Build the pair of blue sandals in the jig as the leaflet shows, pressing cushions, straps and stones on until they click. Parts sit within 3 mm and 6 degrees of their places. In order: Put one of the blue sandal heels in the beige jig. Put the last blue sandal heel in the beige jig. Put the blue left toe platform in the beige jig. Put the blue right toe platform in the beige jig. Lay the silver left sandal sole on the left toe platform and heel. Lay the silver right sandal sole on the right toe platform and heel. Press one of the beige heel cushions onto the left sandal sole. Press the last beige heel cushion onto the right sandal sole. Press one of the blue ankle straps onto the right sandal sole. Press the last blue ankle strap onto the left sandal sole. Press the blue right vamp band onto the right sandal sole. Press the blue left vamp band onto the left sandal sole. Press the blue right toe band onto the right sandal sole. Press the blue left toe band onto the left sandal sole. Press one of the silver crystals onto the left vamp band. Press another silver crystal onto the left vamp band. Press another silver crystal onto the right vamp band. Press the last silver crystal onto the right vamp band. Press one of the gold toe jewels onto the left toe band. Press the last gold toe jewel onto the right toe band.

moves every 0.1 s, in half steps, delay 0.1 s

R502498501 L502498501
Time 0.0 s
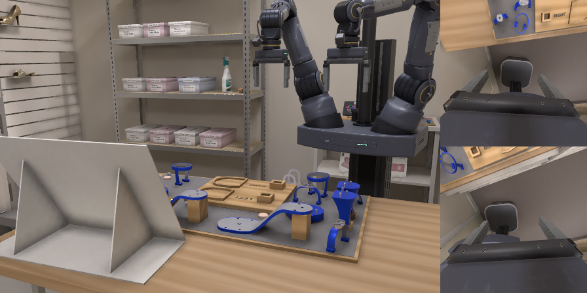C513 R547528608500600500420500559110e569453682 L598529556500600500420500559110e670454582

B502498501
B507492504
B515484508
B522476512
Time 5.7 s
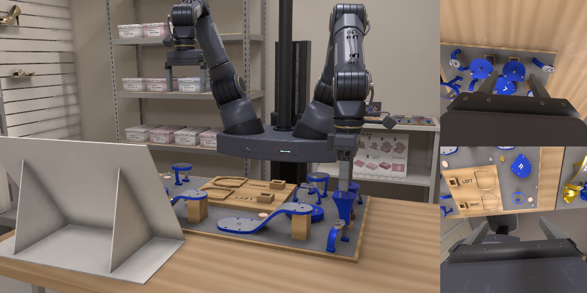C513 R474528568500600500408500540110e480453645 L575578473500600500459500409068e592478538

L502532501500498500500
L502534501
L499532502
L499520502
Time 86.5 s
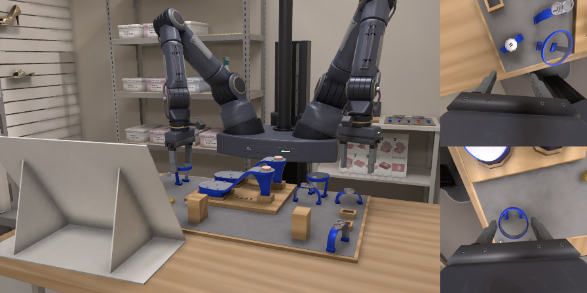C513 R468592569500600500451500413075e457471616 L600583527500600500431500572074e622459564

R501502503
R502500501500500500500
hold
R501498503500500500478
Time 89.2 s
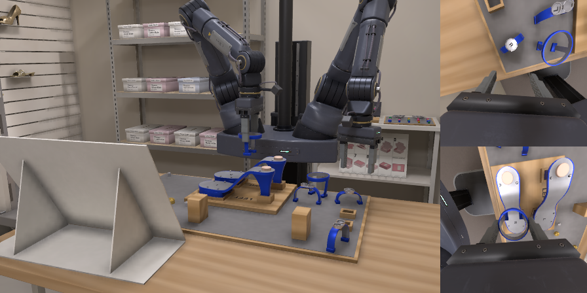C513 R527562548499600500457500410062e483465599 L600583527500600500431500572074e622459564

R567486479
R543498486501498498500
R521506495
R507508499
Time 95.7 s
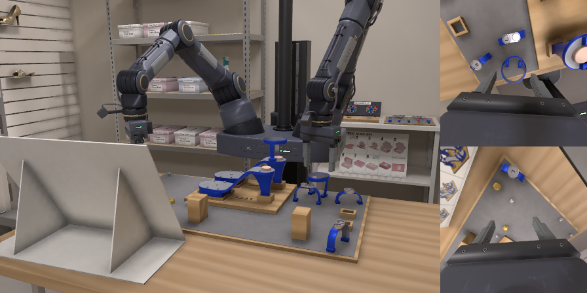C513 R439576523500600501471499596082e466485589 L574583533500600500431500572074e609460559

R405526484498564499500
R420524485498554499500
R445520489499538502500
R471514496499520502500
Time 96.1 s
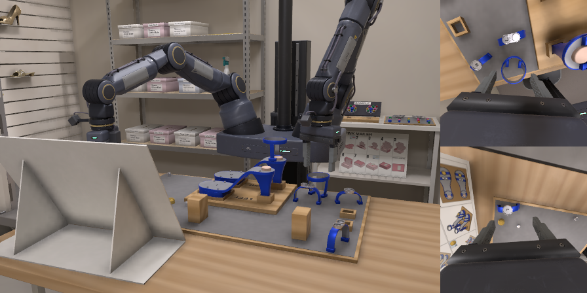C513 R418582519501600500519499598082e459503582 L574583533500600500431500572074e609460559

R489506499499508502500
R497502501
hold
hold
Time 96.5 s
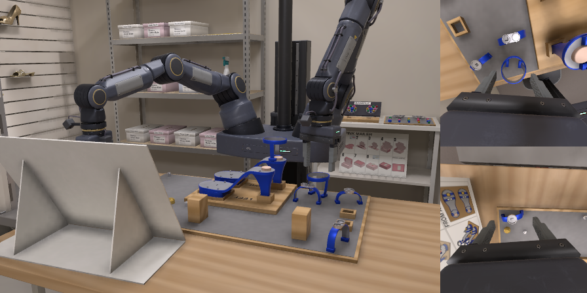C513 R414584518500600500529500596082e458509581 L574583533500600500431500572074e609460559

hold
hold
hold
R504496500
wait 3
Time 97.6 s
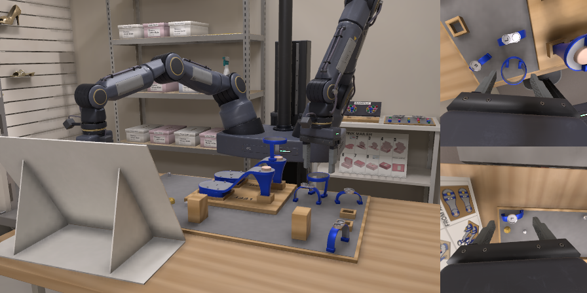C513 R414584518500600500529500596082e458508581 L574585533500600500431500572074e609460558

L499534502
L499530502
L502520501
L502510501
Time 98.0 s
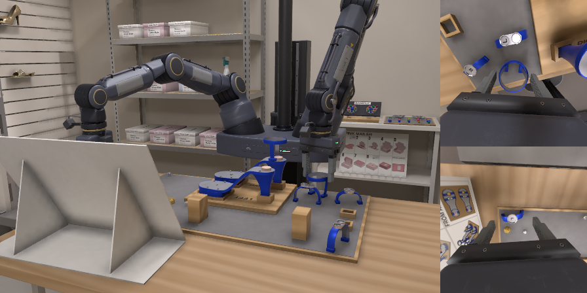C513 R414584518500600500529500596082e458508581 L574592532500600500431500572074e604463553

hold
hold
L501500503500500500479
hold
hold
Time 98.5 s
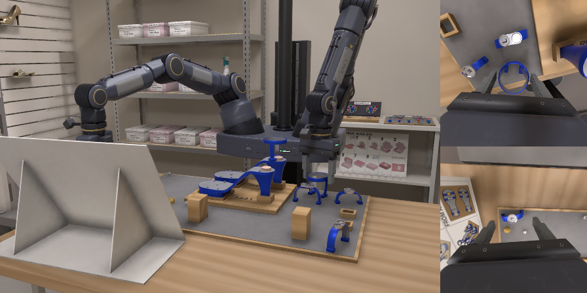C513 R414584518500600500529500596082e458508581 L574593533500600500431500572074e603464552

hold
hold
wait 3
L500492500
L498482499500498500500
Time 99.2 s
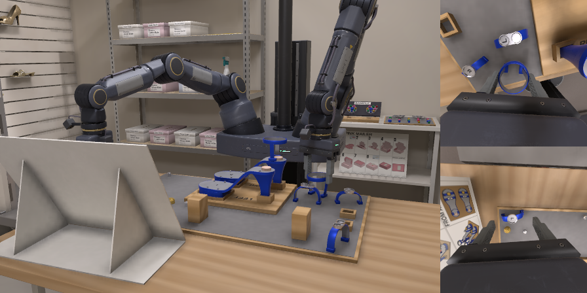C513 R414584518500600500529500596082e458508581 L574593533500600500431500572062e603464552

L490470497500488500500
L481458493500476500500
L470450489500458500500
L459446483500444500500
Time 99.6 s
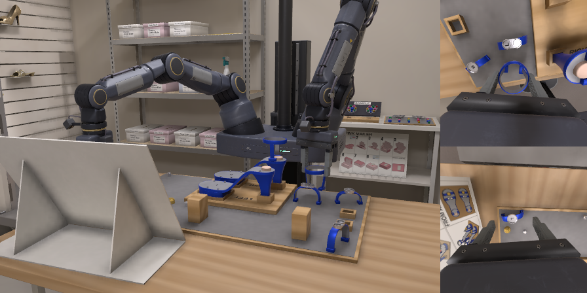C513 R414584518500600500529500596082e458508581 L571586531500600500422500563062e605461556

L452448480500436500500
L448452478500432500500
L446454479500430500500
L446456479500428500500
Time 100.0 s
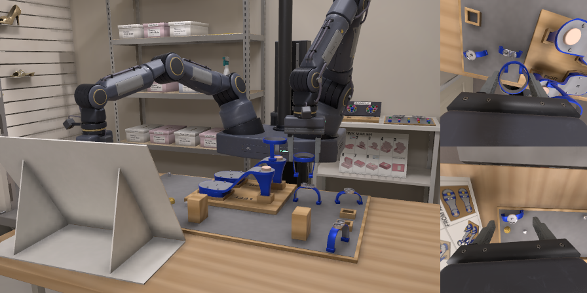C513 R414584518500600500529500596082e458508581 L560575526500600500402501519062e601458560

L447456477500428500500
L447458477499430502500
L447460477499430502500
L446460479500428500500
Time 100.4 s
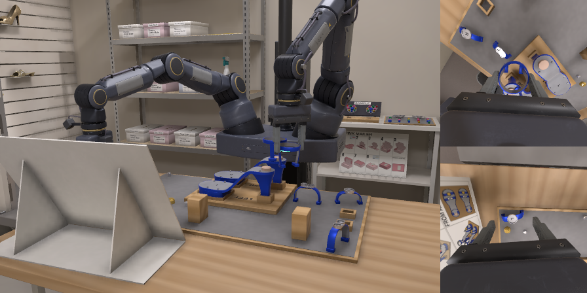C513 R414584518500600500528500596082e458508581 L548566521500600500406500466062e594457563

L446466479500430500500
L447470477498430499500
L452478480498434499500
L457488482499442502500
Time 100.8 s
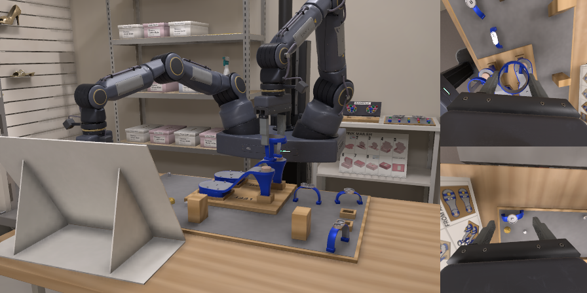C513 R414584518500600500529500596082e458508581 L536559516501600500435501424062e584459564

L471500487499458502500
L481508493500472500500
L490510497500486500500
L500510500499496502500
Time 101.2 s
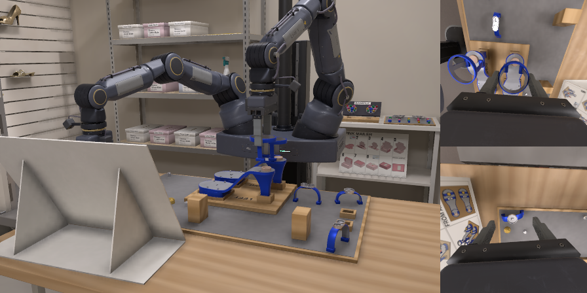C513 R414584518500600500529500596082e458508581 L530560514501600500459501409062e577461564

hold
hold
L502498501
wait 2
L502504501
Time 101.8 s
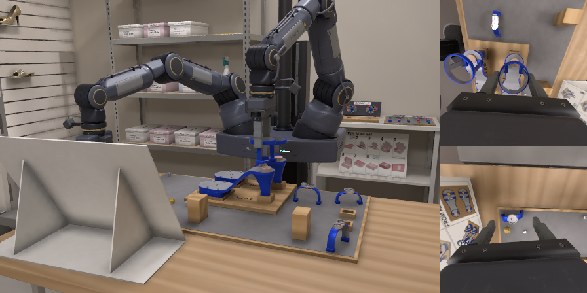C513 R414584518500600500529500596082e458508581 L530561514500600500460500409062e576461563

L500508500
L500516500501500498500e493512487
L500520500e491512486
L502520501e492510489
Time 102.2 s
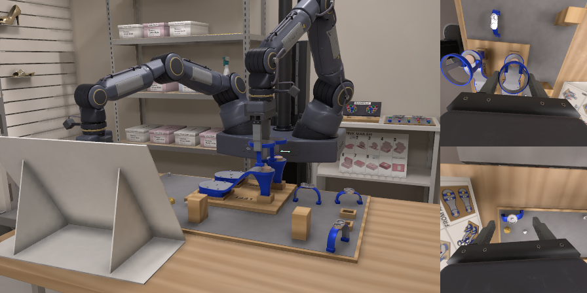C513 R414584518500600500529500596082e458508581 L530563514501600500460501408062e575462562

L502514501
L502512501
L502510501
L501506503
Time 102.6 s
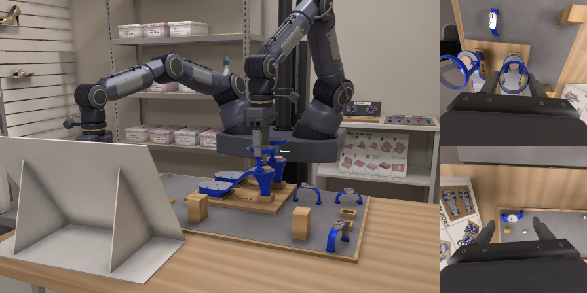C513 R414584518500600500529500596082e458508581 L530566513501600500460501408062e574464561

L502506501
L502508501
L502506501
L502504501
L502500501
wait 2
L502498501
hold
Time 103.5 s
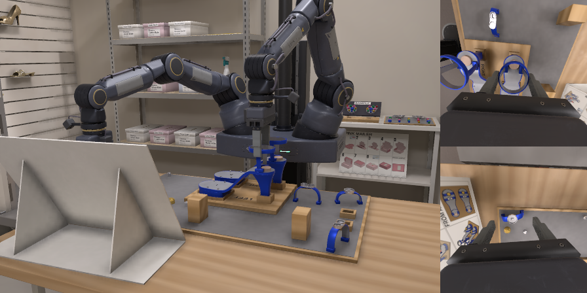C513 R414584518500600500529500596082e458509581 L529566513501600501460501409062e574464561

hold
hold
L502498501500500500514
L502498501500500500507
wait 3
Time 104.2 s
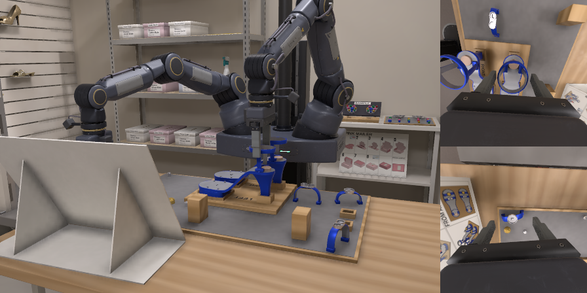C513 R414584518500600500529500596082e458508581 L529566513501600501460501408076e574464561

hold
hold
L503494504
L503488504
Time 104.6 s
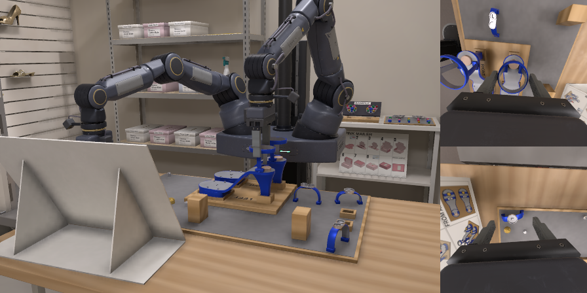C513 R414584518500600500529500596082e458508581 L529566513501600501460501409069e574464561

L502472501497500501500
L503458499
L507450495
L513454484500502500518
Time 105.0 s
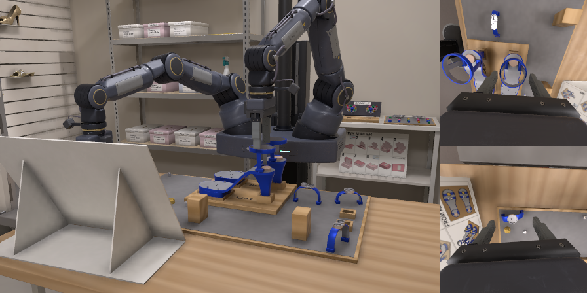C513 R414584518500600500529500596082e458508581 L530560513501600499460500408069e576462563

L522470462500506500500
L534494443502508501500
L547518423502510501500
L555536411500512500500
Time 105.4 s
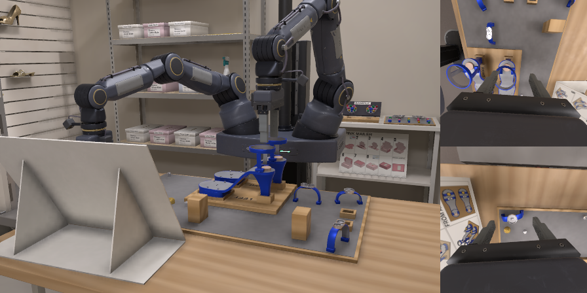C513 R414584518500600500529500596082e458508581 L535556504501600500456500410074e579462560

L558544406500512500500
L559546404500512500500
L559546404497512501500
L560548401497512501500
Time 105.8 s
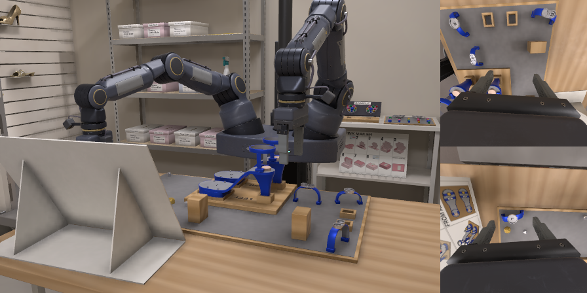C513 R414584518500600500529500596082e458508581 L547565483501600501448501415087e580472547

L558546401499512502500
L557546403499514502500
L554546409497512501500
L548546421498510499500
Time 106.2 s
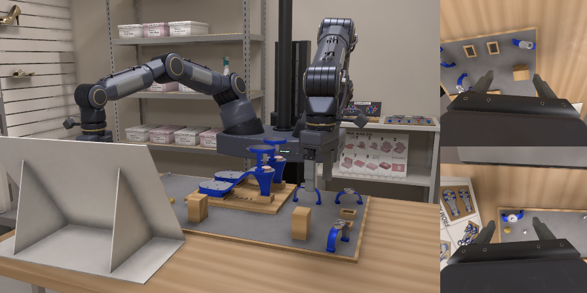C513 R414584518500600500529500596082e458508581 L559575462500600500440500420087e583488533

L537542442498508499500
L524536463499506502500
L512524481
L505516494
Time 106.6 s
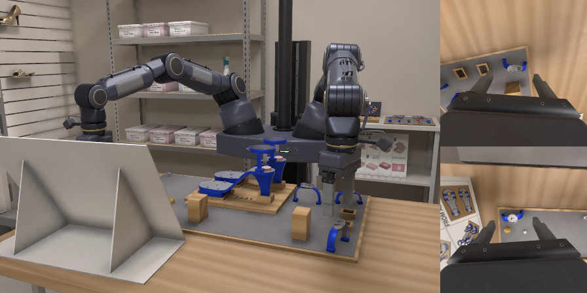C513 R414584518500600500529500596082e458508581 L565584450500600501435500424087e585505525

L500506500498500499500
hold
L501498503
hold
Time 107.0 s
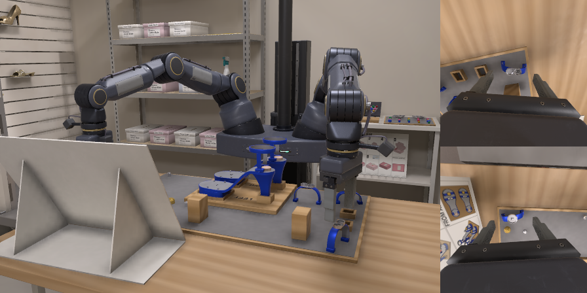C513 R414584518500600500529500596082e458508581 L565586450500600500435500424087e585508524

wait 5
L500504504500496500500
L500512504500492500500
L501528503500492500500
L501540503500492500500
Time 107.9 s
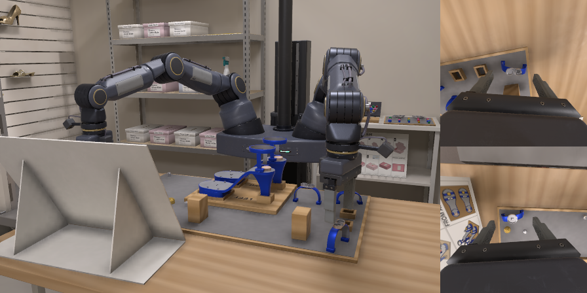C513 R414584518500600500529500596082e458508581 L565587450500600500438500422087e585508524

L501550503
L501552503
L501548503
L501540503
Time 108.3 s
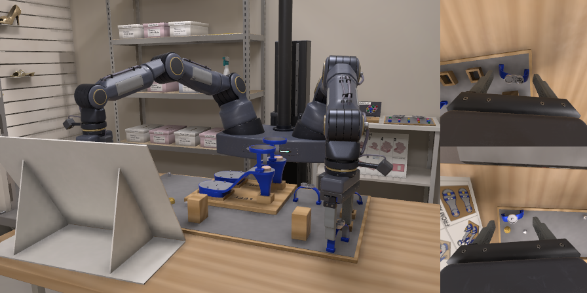C513 R414584518500600500529500596082e458508581 L565597450500600500440500420087e584514522

L501524503
L501512503
hold
hold
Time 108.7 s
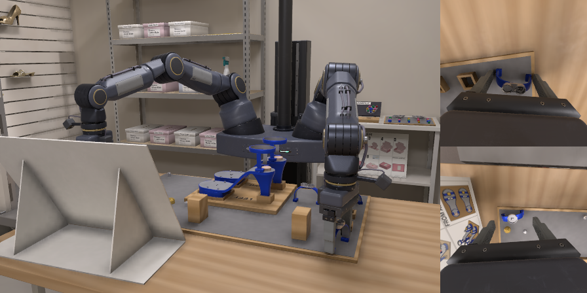C513 R414584518500600500529500596082e458508581 L565603450500600500440500420087e584518522

L503498504500500500481
hold
hold
hold
hold
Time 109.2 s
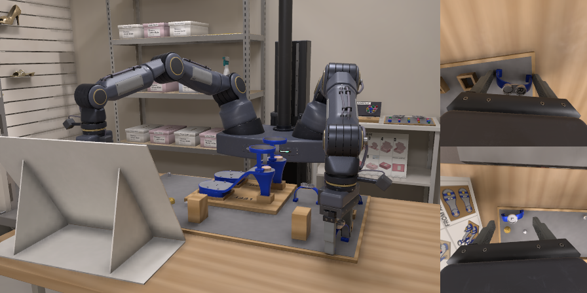C513 R414584518500600500529500596082e458508581 L565604450500600500440500420084e584518522

hold
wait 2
L501490503
L500480504
L495462513500498500500
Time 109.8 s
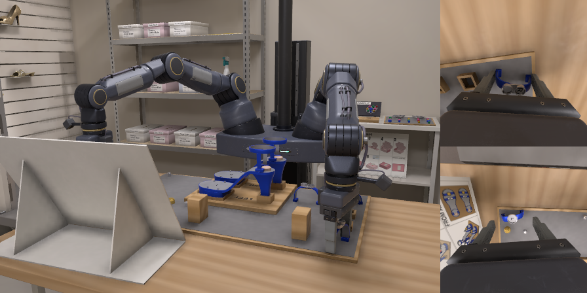C513 R414584518500600500529500596082e458508581 L565603450500600500440500420078e584517522

L488448528
L478432547500498500500
L469422565500496500500
L462422582500496500500
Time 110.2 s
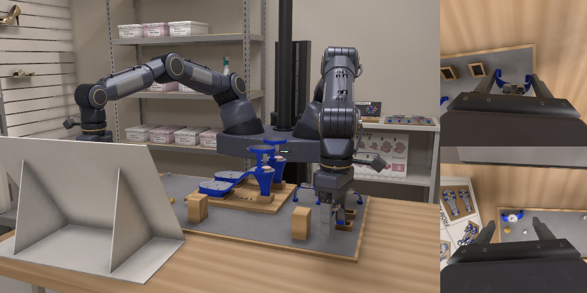C513 R414584518500600500529500596082e458508581 L562593455500600500441500419078e583504525

L457424592500494500500
L453432595500494500500
L450436600502494501500
L450438600503494499500
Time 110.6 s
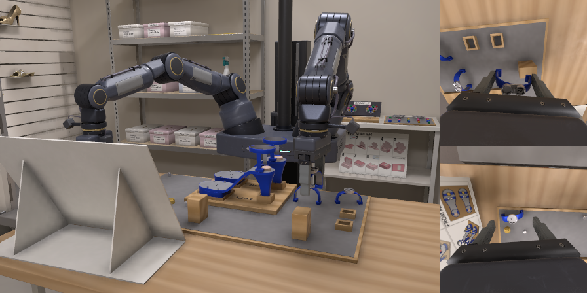C513 R414584518500600500529500596082e458508581 L554577473500600499445499417078e582481538

L453438600503494499500
L449440602500494500500
L449448602500494500500
L448458606501494498500
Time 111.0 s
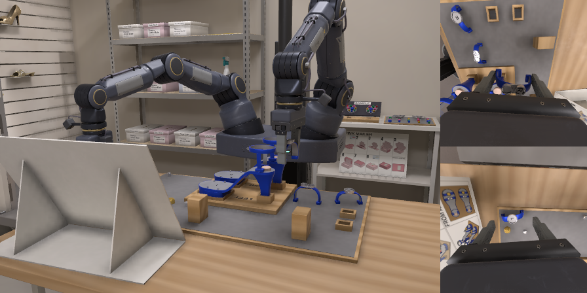C513 R414584518500600500529500596082e458508581 L543564495500600499449499414078e581467553

L447468608503494499500
L446482609502494501500e494476546
L447496612502494501500
L450516605500494500500
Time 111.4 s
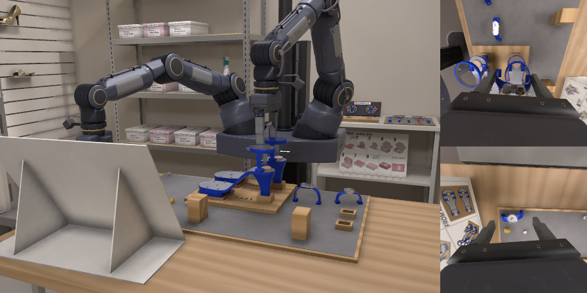C513 R414584518500600500529500596082e458508581 L531558518500600500453500412078e580459566

L450536600500494500500
L458558591500494500500
L460576585502496501500
L467580573502496501500
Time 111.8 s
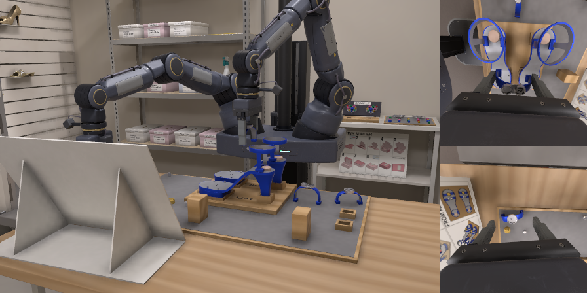C513 R414584518500600500529500596082e458509581 L521565539501600500457500410078e572458574

L470580566500496500500
L477566549
L486550531499498502500
L496532516
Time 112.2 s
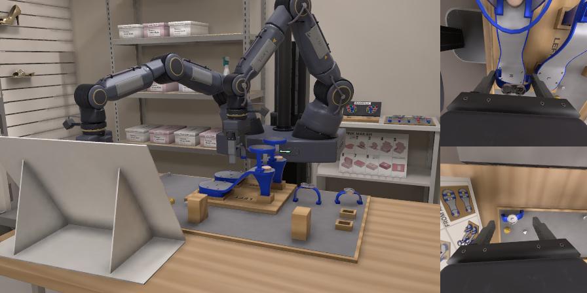C513 R414584518500600500528500596082e458509581 L514582553501600500459500409078e559464577

L501518507
L502506501
hold
hold
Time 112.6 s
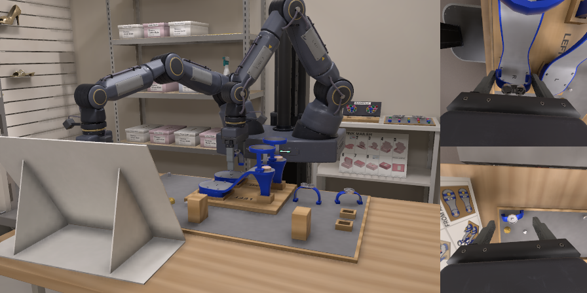C513 R414584518500600500528500596082e458508581 L513587555501600500460500409078e556466577

hold
hold
hold
L503498499
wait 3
L503504499
L503510499502500501500
L502518501
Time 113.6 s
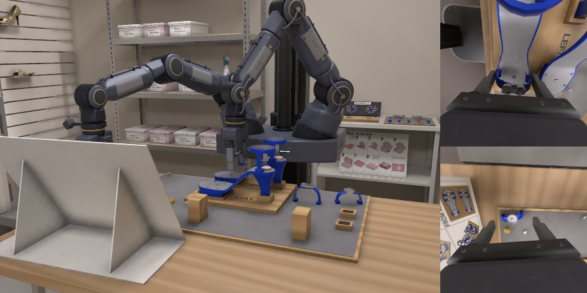C513 R414584518500600500529500596082e458508581 L513587554501600500459500409078e556466576

L502522501502498501500
L502520501
L502516501
L502510501
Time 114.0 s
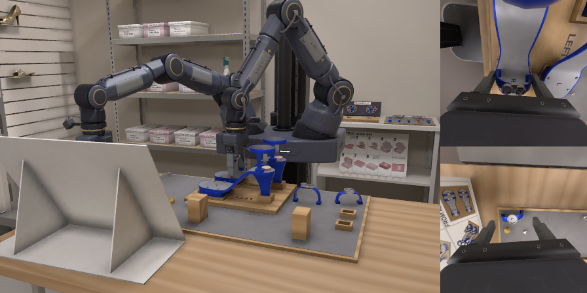C513 R414584518500600500529500596082e458508581 L513591554500600501460501408078e554469574

L504510502
L502508501
L504508502
hold
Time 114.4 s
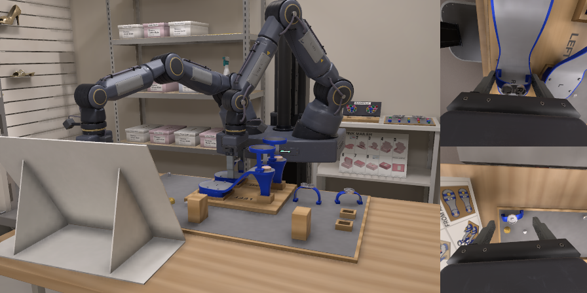C513 R414584518500600500529500596082e458509581 L513593554500600501460500408078e553469574

hold
L504504502
L504500502
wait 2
L504500502500500500514
L504500502500500500507
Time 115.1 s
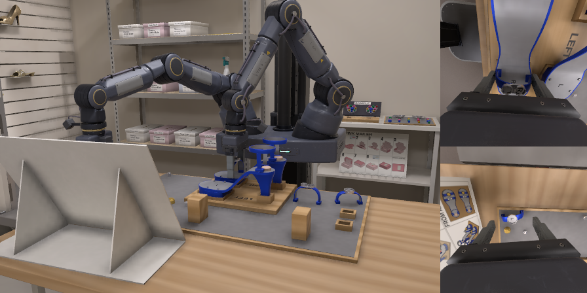C513 R414584518500600500529500596082e458509581 L513593554500600500460500408078e553469574

hold
hold
hold
hold
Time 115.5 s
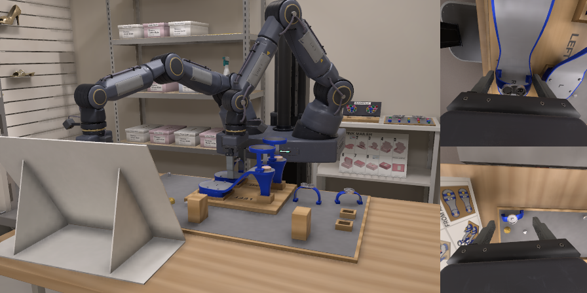C513 R414584518500600500529500596082e458509581 L513593554500600501460501408085e553469574

L502494501
L502486501
L503472499
L503456499
L508440497500506500495
